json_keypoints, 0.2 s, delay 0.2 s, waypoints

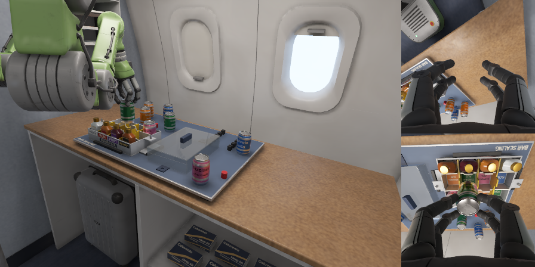R 431 59 202, 17 0 -99, -1 100 0, 32, tips 19 -24 146, 18 24 146, -18 25 146, -18 -25 146. L 362 445 172, 15 -9 -98, 50 86 0, 51, tips 18 33 147, 18 -33 147, -18 -32 147, -18 33 147. Base. Camera -151 -629 435, 79 48 -38, 54 -84 5
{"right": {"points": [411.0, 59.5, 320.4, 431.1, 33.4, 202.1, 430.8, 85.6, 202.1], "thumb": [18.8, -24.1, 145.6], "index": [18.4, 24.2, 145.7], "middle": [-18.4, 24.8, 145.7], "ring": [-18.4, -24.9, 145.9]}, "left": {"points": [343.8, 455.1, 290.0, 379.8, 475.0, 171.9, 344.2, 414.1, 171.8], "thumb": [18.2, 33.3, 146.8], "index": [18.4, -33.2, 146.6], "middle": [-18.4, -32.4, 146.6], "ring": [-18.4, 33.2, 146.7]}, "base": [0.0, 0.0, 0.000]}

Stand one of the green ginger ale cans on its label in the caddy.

{"right": {"points": [408.8, 61.7, 303.4, 428.2, 43.0, 184.9, 427.9, 80.9, 184.9], "thumb": [18.3, -9.0, 140.4], "index": [18.4, 1.2, 137.3], "middle": [-18.4, 1.4, 137.3], "ring": [-18.4, -0.7, 136.9]}, "left": {"points": [344.8, 454.0, 290.3, 380.6, 474.4, 172.1, 344.8, 413.2, 172.0], "thumb": [18.2, 34.1, 146.7], "index": [18.4, -33.3, 146.5], "middle": [-18.4, -32.7, 146.7], "ring": [-18.4, 32.3, 146.9]}, "base": [-0.2, -0.1, 0.000]}
